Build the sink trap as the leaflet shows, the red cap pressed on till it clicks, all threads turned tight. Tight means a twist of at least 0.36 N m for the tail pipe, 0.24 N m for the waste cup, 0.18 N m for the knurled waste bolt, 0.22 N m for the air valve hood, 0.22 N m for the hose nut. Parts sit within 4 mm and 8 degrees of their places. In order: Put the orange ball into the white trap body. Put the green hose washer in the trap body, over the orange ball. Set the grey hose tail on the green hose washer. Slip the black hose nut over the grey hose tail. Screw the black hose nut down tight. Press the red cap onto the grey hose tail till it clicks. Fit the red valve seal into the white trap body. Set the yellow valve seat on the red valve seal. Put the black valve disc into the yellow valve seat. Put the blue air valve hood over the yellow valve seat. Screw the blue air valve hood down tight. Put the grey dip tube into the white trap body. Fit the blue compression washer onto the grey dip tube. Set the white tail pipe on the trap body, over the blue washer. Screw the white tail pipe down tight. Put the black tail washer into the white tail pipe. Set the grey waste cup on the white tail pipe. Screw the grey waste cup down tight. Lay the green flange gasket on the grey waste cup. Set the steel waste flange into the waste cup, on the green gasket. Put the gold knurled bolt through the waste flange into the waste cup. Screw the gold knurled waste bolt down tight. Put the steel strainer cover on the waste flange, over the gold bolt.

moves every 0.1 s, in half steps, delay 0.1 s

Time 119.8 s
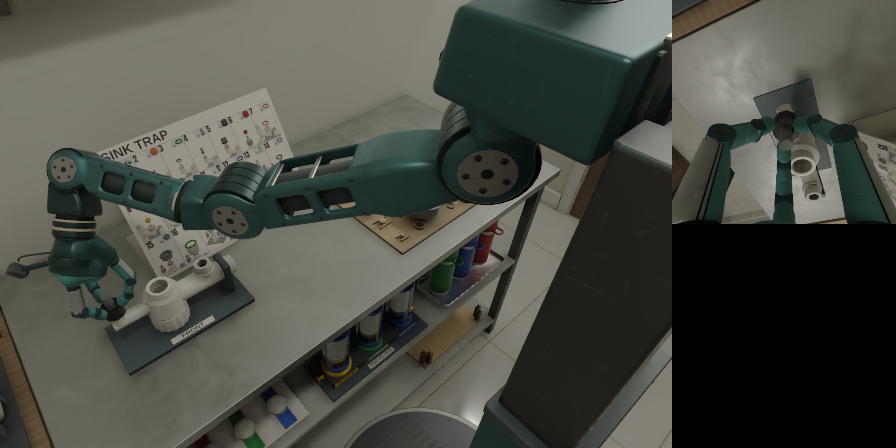C542 R396660377500600500517500599027t500478652i519511652m481511652e463606379

R499520502500574500500
R500518500500596500500i499500500
R501514498501610498500
R503514499500620500500
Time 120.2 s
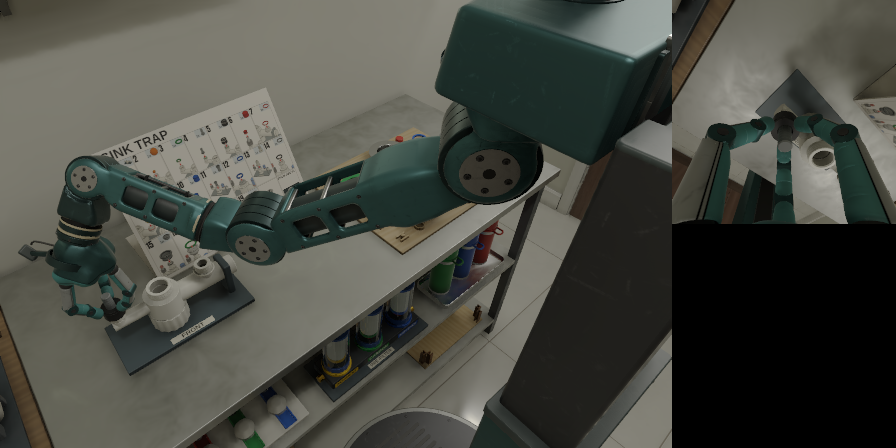C542 R396661377500600501566500575028t500478653i520511653m481511652e469618377

R503514499500622500500
R501514498499598502500i498499500
R501512498499550502500
R501512496i497498499
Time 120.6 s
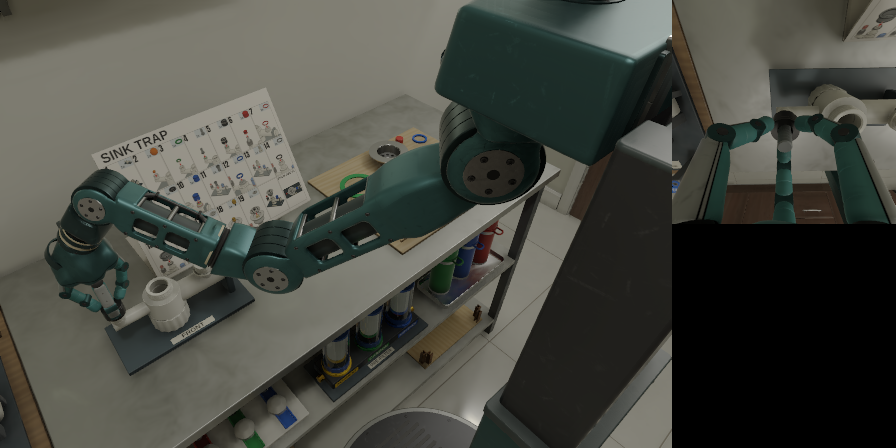C542 R396661377500600500599500511030t500478653i521512653m480511653e474627371

Rt500502500m501499500
Ri496498499
R501504498m502499500
R501492498499504497500i495497499
